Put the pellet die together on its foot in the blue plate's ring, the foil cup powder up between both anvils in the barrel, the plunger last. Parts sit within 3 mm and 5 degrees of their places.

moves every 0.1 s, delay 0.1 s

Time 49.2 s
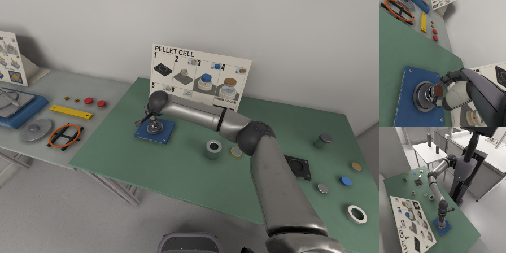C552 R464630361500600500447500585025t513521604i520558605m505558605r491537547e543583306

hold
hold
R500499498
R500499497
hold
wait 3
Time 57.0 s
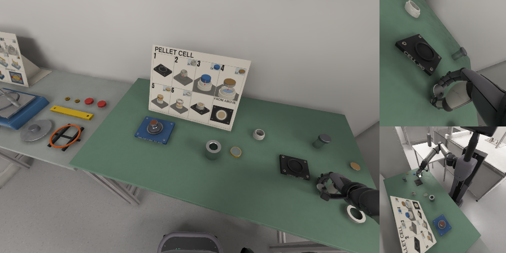C552 R619644295500600500542500591028t513519604i520559605m505559605r491534555e604570205

Rt500506499i499498499m500497499
Rt501513497i499495499m500495498r500500497
Rt502518495i499493498m500493497
hold
Ri499491498m499491497r500500498
Rt501516496r500500498
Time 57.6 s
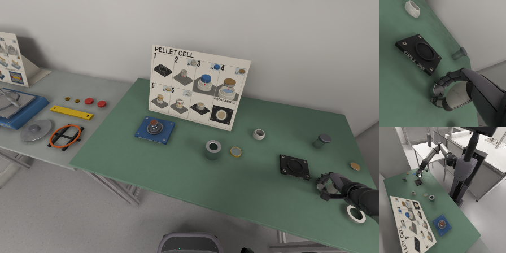C552 R619644295500600500542500591025t513521604i520558605m506558605r491534553e604570205

Rr500500498
Rr500500498
hold
Ri499492498r500501498
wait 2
R499500501r500501499
R499500502
hold
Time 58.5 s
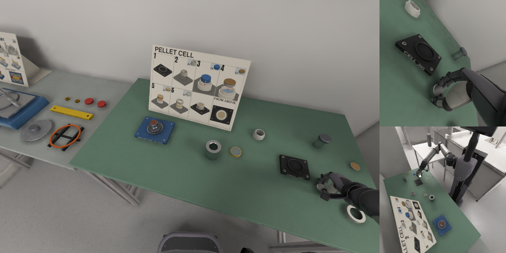C552 R619644295500600500542500591025t513520604i520557605m505557605r491536548e604570205

hold
hold
R498491501500499500500
R496482502500498500500
R487468505500496500500
R476459510500493500500e497490497
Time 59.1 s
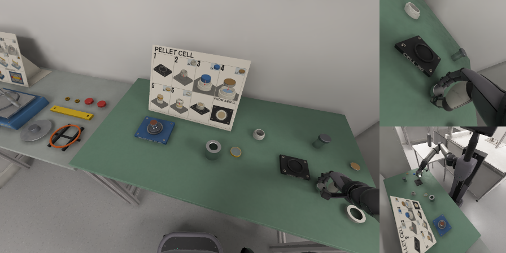C552 R619643295500600500542500591025t513520604i520557605m505557605r491536548e604569205

R460460517500490500500
R447467522500488500500
R438477526500488500500
R433485528500488500500
R431490529500488500500
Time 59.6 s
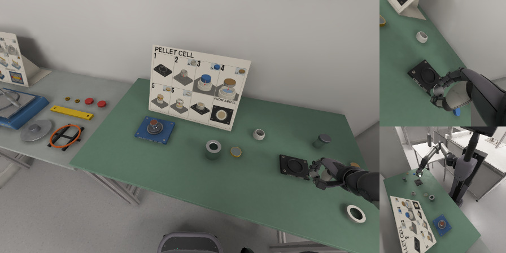C552 R604629302500600500530500595024t513520604i520557605m505557605r491536547e604567206

R430492529500488500500
R430493529500488500500t500517496m501493498r500500499
R430493528500488500500
R430493529500488500500
R430493529500488500500
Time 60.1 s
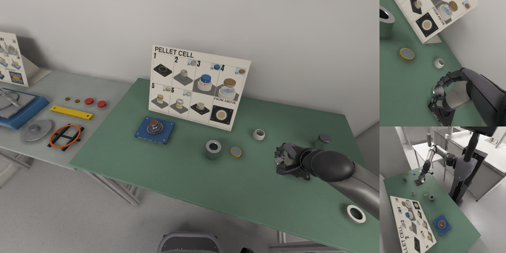C552 R577626313500600500514500599025t512520604i520557605m506558605r491536547e610572224

R430493529500488500500
R429493529501488500500e490515575
R429494528501488500500e484516575
R429494528500488501500
R430493528500488501500t502516495m499491497
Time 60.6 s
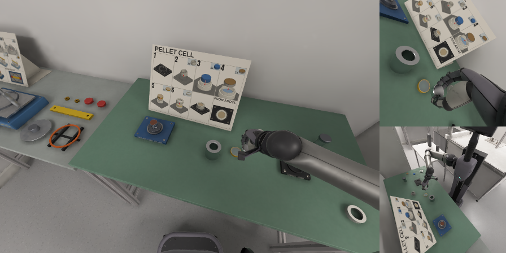C552 R550623325501600500498500600025t511521604i520557605m506558606r491536547e610577253

R429493528500487500500
R429493528501487500500
R429494528501488500500e456506559
R430494527500488500500e452504554
R430493528500488500500e449503549
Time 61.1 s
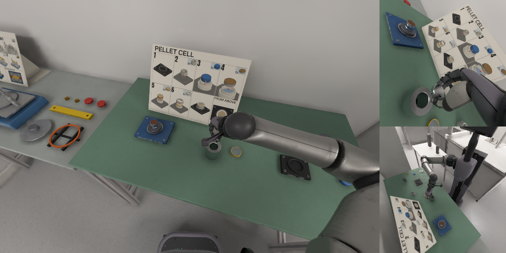C552 R526621335500600500482500598024t512521604i520557605m505558605r491536547e596580280

R430493528501488500500e446500544
R430493528501488500500e443500539
R430494527501488500500e441499534
R429494527501488501500e437498530
R430496527501488501500e436497525
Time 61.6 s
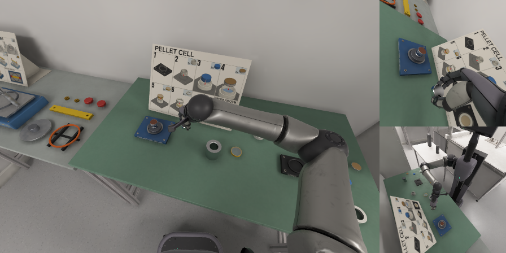C552 R496618348500600500465500594024t512521604i520557605m505558605r491536547e575580298

R431499528501488501500t503516496e434499520
R436508526501488500500e437502514
R443516523501489500500e443506508
R459523516501492500500e456511504
R475524509501495501500
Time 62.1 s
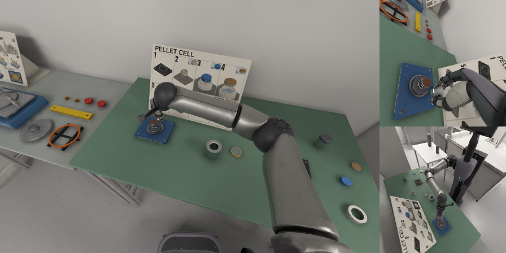C552 R470620358500600500451501587025t513520604i520557605m505557605r491536547e550580306

R489519504
R497513501
hold
hold
hold
